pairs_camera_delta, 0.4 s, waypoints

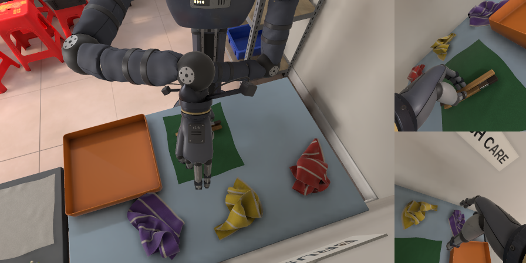R 15 70 552, 3 45 89, -3 89 -45, 96, tips 15 -12 123, 24 105 124, 6 106 125, -10 40 66, -21 39 59. L 7 -18 908, 3 45 89, -32 -84 44, 8, tips 15 -33 124, 24 -57 125, 6 -57 125, -10 -43 56, -22 -42 51. Base. Camera 847, -3 -45 -89

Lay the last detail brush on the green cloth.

R: position x=+0 y=+0 z=+1 thumb thumb_x=+0 thumb_y=+0 thumb_z=+0 index index_x=-1 index_y=+0 index_z=+0 middle middle_x=-1 middle_y=+0 middle_z=+0 ring ring_x=+0 ring_y=+0 ring_z=+0 little little_x=+0 little_y=+0 little_z=+0 | L: position x=+1 y=+2 z=+3 rotation rx=+0.0 ry=+0.3 rz=+0.8 grip=-8 thumb thumb_x=+2 thumb_y=-12 thumb_z=-4 index index_x=-2 index_y=+6 index_z=-2 middle middle_x=+0 middle_y=+6 middle_z=-3 ring ring_x=+0 ring_y=+0 ring_z=+0 little little_x=+0 little_y=+0 little_z=+0
